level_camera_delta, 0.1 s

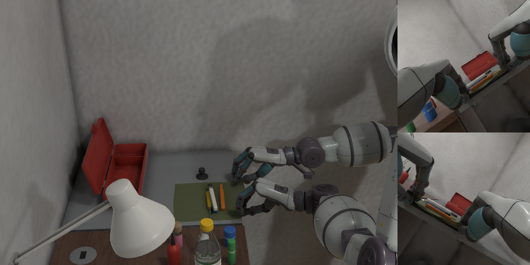R 90 1016 1579, -73 68 -5, -68 -73 -5, 0, tips 22 44 151, 30 60 154, 6 56 151. L 94 1015 1414, -72 68 15, 66 73 -16, 0, tips 22 -42 152, 29 -59 154, 7 -56 151. Base. Camera 1043, -2 47 88, 100 4 0

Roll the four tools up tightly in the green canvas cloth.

R487480500501500482500t502519494i499485493m501497499 L485480499496502483500t502479493i500515494m500501500 B500500500
